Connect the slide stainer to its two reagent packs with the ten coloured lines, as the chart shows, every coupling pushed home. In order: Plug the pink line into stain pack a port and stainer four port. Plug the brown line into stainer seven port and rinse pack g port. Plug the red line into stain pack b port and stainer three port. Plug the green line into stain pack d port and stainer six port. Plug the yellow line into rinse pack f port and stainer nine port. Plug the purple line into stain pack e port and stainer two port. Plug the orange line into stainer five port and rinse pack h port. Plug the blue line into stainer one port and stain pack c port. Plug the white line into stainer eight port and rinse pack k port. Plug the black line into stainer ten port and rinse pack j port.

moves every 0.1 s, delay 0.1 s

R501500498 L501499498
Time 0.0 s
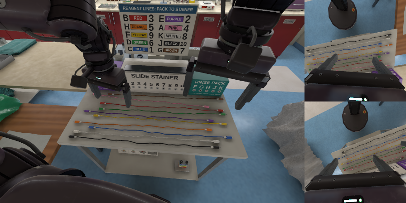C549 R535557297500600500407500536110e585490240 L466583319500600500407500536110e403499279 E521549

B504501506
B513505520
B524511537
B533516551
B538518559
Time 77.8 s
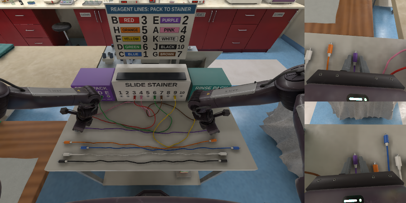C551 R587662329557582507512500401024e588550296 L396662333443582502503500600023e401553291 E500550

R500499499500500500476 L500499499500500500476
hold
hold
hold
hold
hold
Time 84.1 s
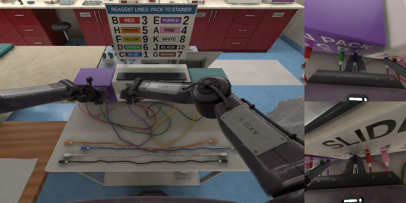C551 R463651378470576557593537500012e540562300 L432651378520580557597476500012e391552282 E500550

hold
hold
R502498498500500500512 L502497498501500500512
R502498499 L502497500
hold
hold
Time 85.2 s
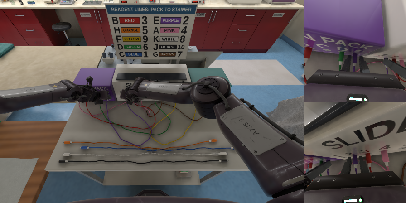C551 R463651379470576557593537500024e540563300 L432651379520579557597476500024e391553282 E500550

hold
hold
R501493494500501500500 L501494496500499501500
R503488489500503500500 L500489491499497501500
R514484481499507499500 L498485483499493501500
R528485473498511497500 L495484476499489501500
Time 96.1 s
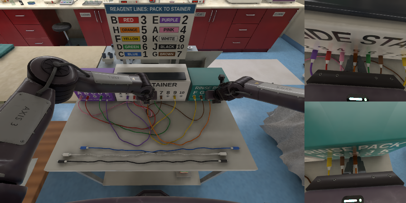C551 R587650378501582557600500499012e610553278 L493651378502582557600498500012e439550304 E500550

R498498498500500500512 L498499498500500500512
R498498499 L498499500
R498498499
R498498499
hold
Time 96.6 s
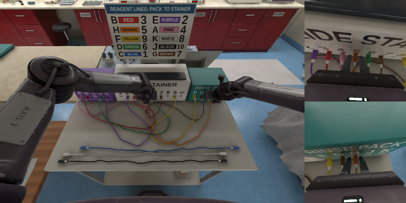C551 R587650378501582557600500499024e611553278 L493651379502582557600498500024e439550304 E500550

hold
hold
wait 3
R499494495500501500500 L499494495500499500500
R499489490500503500500 L498489490500497500500
R501484481500508500500 L492484481500493500500e495490500
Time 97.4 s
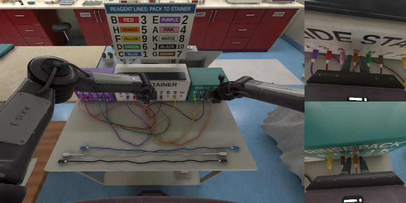C551 R587650378501582557600500499024e611552278 L493650378502582557600498500024e439550304 E500550

R502484472500513500500 L483483472500487500500e492488499
R503489464500520500500 L471489465500481500500
R504496459500525500500 L460497459499475500500
R505499457500526499500 L454501457499473500500
R505501457500526499500 L454501457500473501500
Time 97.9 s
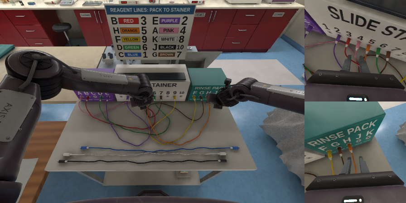C551 R588644362517582555595501469024e617550271 L481645362485582555596498529024e432546303 E500550

R505502456499527500500e495503506 L455502457500472501500e497500498
R506503455499527500500e493503511 L456503457499472501500e504489501
R506503456500527500500 L457503457499472501500e505485500
R505505455500527500500 L456505456499473501500e507483500
R504508455499527499500e484501520 L455508456499473501500e507482499
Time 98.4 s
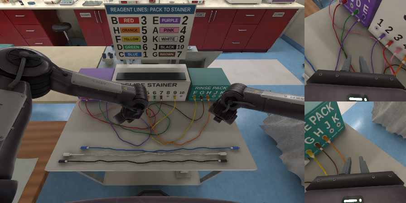C551 R592645338541582540568501427024e616552272 L457646340460582540569498572024e428543303 E500550

R504510455499527499500e481494524 L455509456500473501500e496489498
R505511456499528499500e480491524 L454511456499473500500e485504497
R505511456499527499500e480489521 L455512456499473500500e488505497
R504510460499525499500e484492516 L460511460499475501500e474511494
R504509466499521500500e488496511 L468509466499479500500e471515493
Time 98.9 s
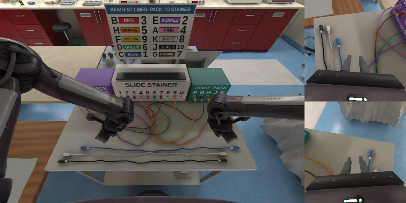C551 R594651314555582514524501403024e609549281 L433651316445582515525499597024e425538301 E500550

R502506476499515500500e492499508 L477507475499485500500
R501503485500509500500e495500505 L486504485500491501500
R501502492500504500500 L494501493
L499500498500499500500
hold
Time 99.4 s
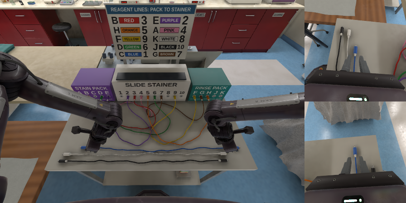C551 R596654303557582500500500400024e606548284 L422654305442582501501500600024e415543299 E500550

hold
hold
L499499499
R503500499 L496500499
R508502499 L491502499
R514505499500501500500 L486505499
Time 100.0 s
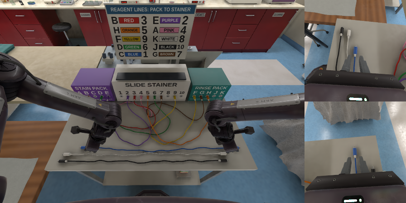C551 R597654303557582500500500400024e606548284 L421655305443582500501500600024e414543298 E500550

R518508500 L482509499
R516510500 L483511499
R510512499 L488512499
R505510499 L494511499
R501507499 L498507499
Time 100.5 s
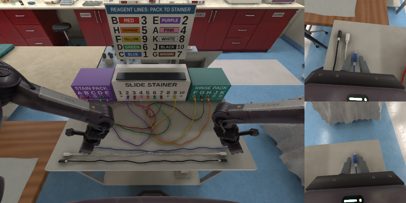C551 R604660303557582499499500400024e609550281 L414660305443582500500500600024e410545297 E500550

R499503499 L500503499
R499501499 L500501499
hold
hold
R500499499500500500476 L500500499500501500476
hold
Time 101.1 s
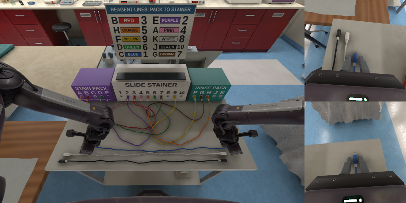C551 R605662303557582499499500400024e609551281 L414662305443582501501500600024e410547297 E500550

L499499499500500500500
R499499499 L499499499
hold
hold
hold
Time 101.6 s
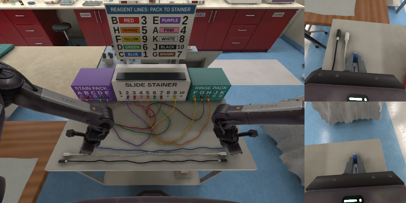C551 R604662303557582499499500400012e609551281 L413662305442582501501500600012e410547297 E500550

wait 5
L501500499
hold
hold
hold
R499493503 L501496501500501500500
R497487508501499500500 L501492504500503499500
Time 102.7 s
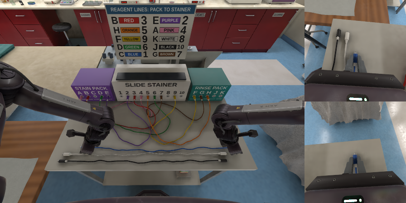C551 R604662303557582499499500400012e609551281 L414662306442582501501500600012e410547297 E500550

R491479517501496501500 L502485509500505499500
R485474526501493502500 L502480514501508500500
R474477537503489503500e487486511 L501481519501511500500e501483499
R465482544504486503500 L500485521501515500500
R460485547504484503500 L499490523501517499500
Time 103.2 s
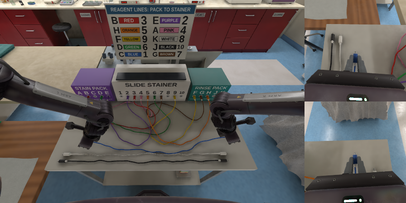C551 R598652316554584508510503401012e607545283 L415654312444582508514499599012e409540296 E500550

R458487545504484503500 L498492523501517499500e487495492
R454488540504485504500 L498492522501517499500e483500490
R449490534504486504500 L499492522501518499500e481500488
R445493528504486504500 L499493522501518499500e479502486
R442495525504485504500 L499493523501518499500e477505484
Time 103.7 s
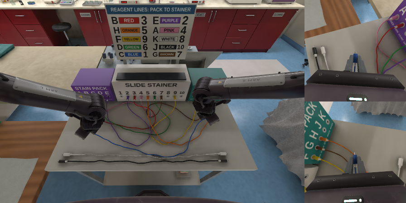C551 R573645340544586528537511408012e595542292 L415649325451583527546498589012e402537291 E500550

R440497521504482504500 L499493523501518499500e477504482
R440498517505481505500 L499493521501517499500e477504480
R439498514505481505500 L500493520501517499500e478507480
R438498513505482505500 L500494519501518499500e479507479
R438500511505483505500 L500495519502518499500e481506479
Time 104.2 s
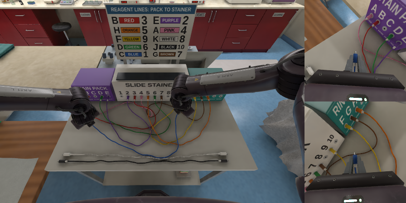C551 R540643352524585546564521426012e581542298 L415646338464583542572496569012e389539280 E500550

R438500508504483504500 L500495519502518499500e482509479
R438500508504484504500 L499496522501518499500e485512482
R438501507504484505500 L498496525501518499500e488513484
R439501507504484505500 L497497526501518499500e492511489
R439500507504484504500 L496500525501518499500e495510495
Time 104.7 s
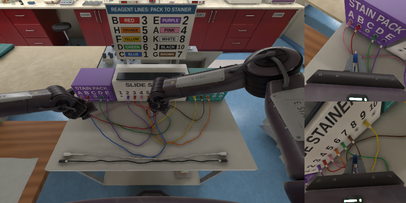C551 R505644358501582557582532452012e565545303 L414644351482583554591493541012e380544269 E500550

R439500507504484504500 L496502523501518499500e497510498
R438500506504484505500 L496503521501518499500e499510499
R439501505504485505500 L497504519501515500500e503507506
R441500506504485504500 L498504517501511500500e505505510
R448503511504486504500e472523494 L499506516500507500500e507508513
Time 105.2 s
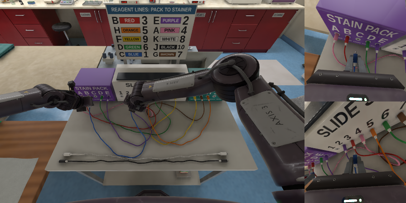C551 R470645362478577559589541481012e548549303 L411646364501582557599492510012e379549267 E500550

R460506515503488503500e480533493 L500508515500504500500e507511513
R480510517502493502500e485529493 L502508512500503500500
R496511517501497502500e490522494 L502506510500502500500
R502508513e493517495 L501504507501502500500
R504505507e495513496 L500502503
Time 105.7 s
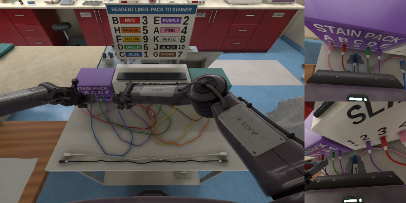C551 R452649370464573557589545499012e537562300 L411650372507582557600491501012e383552272 E500550

hold
R502499500 L501499499
hold
L501499499
hold
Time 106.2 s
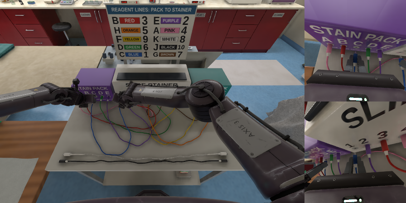C551 R452651373463573557589546499012e537565299 L411651374507581558600491500012e383553273 E500550

hold
R502499498
R504499498 L502498498
hold
R502499498500499500500 L501498499
R501499498
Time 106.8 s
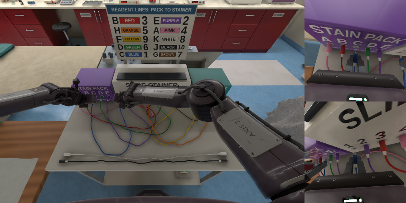C551 R453651373463573557589545499012e537565299 L411651373507581558600491500012e383553273 E500550

hold
hold
R501498504 L501498504
R501499508 L502498509
R501499508 L502499510
R501499507 L501499508
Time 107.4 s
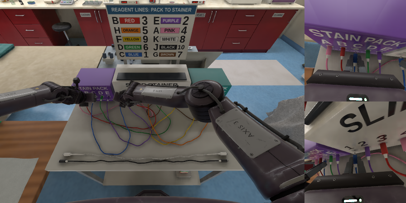C551 R453651375463573557589545500012e536565299 L411651376507581558600491500012e384553275 E500550

R502498508 L501497508500500500500
R503497510 L501496510
R504497513 L502496514
R504497516 L501496517
R503497515 L501496516
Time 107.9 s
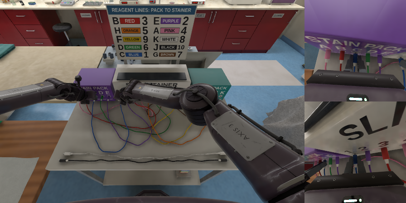C550 R453651379463574555589545500012e532567299 L411651380508583556600491499012e387554280 E500550

R503497513 L501497512
R502498504 L501497505
R502498499 L501497500
R502498496 L501497497
R502498495 L501498496
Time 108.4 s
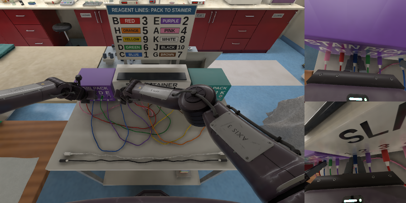C551 R453651380463574556589545500012e533567298 L411651380507582556600491500012e388554279 E500550

R502498495
hold
hold
hold
R502498497500500500512 L501498498500500500512
R502498498 L501498499
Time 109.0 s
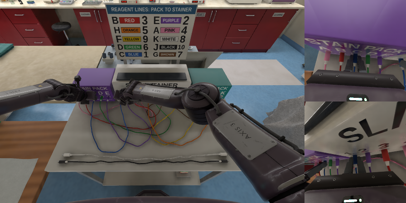C551 R453651378463573557589546500012e535566297 L411651378507581557600491500012e386554276 E500550

hold
L501498499
hold
hold
hold
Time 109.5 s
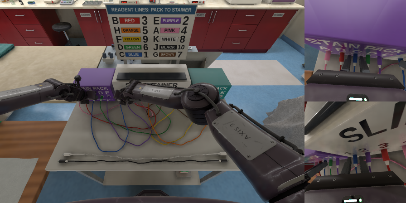C551 R453651379463573557589545500024e534566298 L411651379507582557600491500024e386554277 E500550

hold
hold
hold
R502494495500501500500 L501495496500499500500
R503489489499503499500 L501491492500498500500
R513485481499506498500 L501486485500495501500
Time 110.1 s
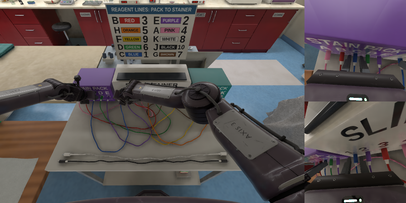C551 R453650377464573557589545499024e535566298 L411650378507582557600491501024e386554277 E500550

R525485473498510498500 L501484478500492501500
R540492470497514497500 L500489473499488501500
R551500468496517496500e527494505 L499497470499483501500
R556504467495519495500 L499502468499481501500
R556504468495519495500 L498504466499481501500
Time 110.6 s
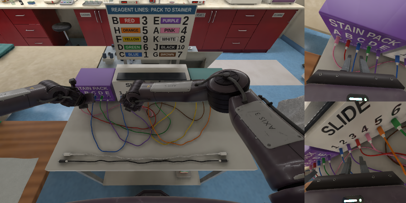C551 R471646362482578560588539475024e549559303 L410645365493582557597492524024e380551270 E500550

R556505467495519495500 L498504465499481501500
R556505466495519495500e518507499 L498504465499481501500e501500501
R557505465495520495500e515504499 L498504466499481501500
R557505466495520495500e510495500 L498503466499481501500
R556505466495520494500e501482502 L499504466499480501500
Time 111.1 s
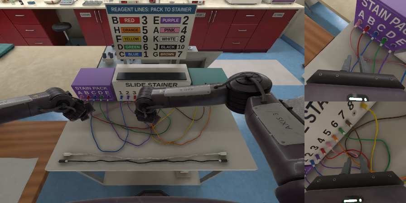C551 R501648344510584554576529442024e562560302 L408648347472583549582494557024e379552267 E500550

R556505466495521494500e496472503 L499504467499480501500
R557504466495520495500e498468501 L498504465499481501500
R557504465495519495500e498468500 L499504464499481501500
R558504465495519495500e496470499 L499504463499480501500
R558504465495519495500e502476498 L499504463499480501500e513501518
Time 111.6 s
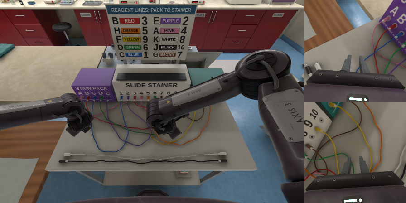C551 R531651326534586539552517416024e564547303 L407651328456583534556496583024e382555271 E500550

R557504466494519495500e514490497 L499505463498480501500e516494521
R556504466494519495500e525500496 L499503464498480501500e518486522
R556504466495519495500e530504495 L499503464498481501500e519482523
R555504465495519495500e531504493 L499503465499481502500e519486521
R549504468496517496500e527503493 L499503467499482501500e516491514
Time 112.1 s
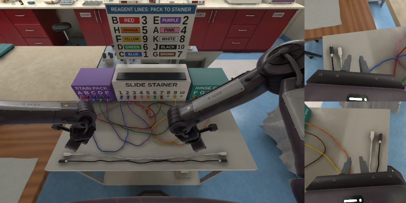C551 R562653307551584515520506402024e573540301 L406653308445583514523498597024e389550281 E500550

R541502473497514496500 L498503471498484501500e511495510
R528501481497510497500 L499502480499489501500e509496507
R517501488498506498500 L500501488499494500500e506496505
R508500495499503499500 L500500495499497500500
L500500498500499500500
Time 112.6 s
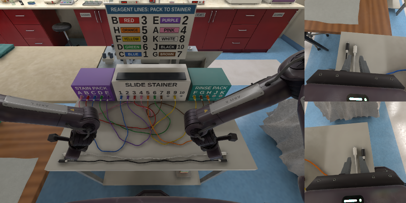C551 R578654296557582500500500400024e585541297 L405654297443582501501500600024e394546286 E500550

hold
R500500499
hold
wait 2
R499500499
hold
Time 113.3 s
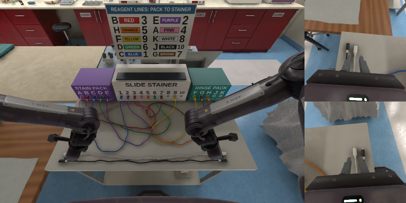C551 R578654296557582500500500400024e585541297 L405654297443582501501500600024e394546286 E500550

hold
hold
R505501499 L496500499500500500497
R510503499 L490501499500499500500
R514505499500499500500 L485502499
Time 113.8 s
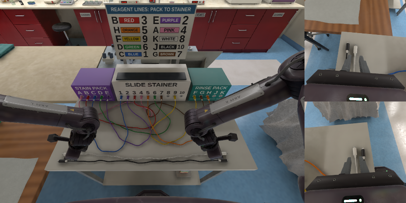C551 R579654296557582500500500400024e585542297 L404654297443582501501500600024e394546286 E500550

R516507499 L482504499500499500500
R513508499 L485506498
R509509500 L490508499
R506509499 L495510499
R503508499 L498510499
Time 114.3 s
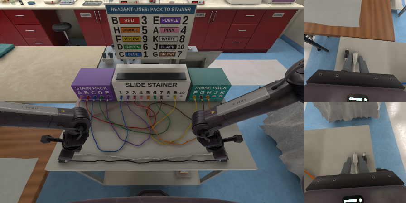C551 R585659297557582500501499400024e590543295 L396658297443582500499500600021e389547281 E500550

R501506500 L500508499
R501504499 L501505499500500500497
L501502499
hold
hold
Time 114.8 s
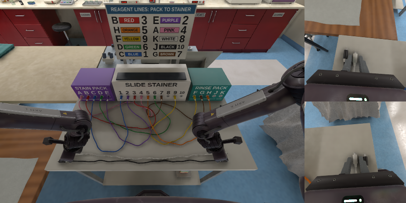C551 R586662297557582500501499400024e589545295 L396662297443582499499500600021e390549282 E500550

R500499499501500500476 L500499499500500500480
hold
R500500499500500500500
hold
hold
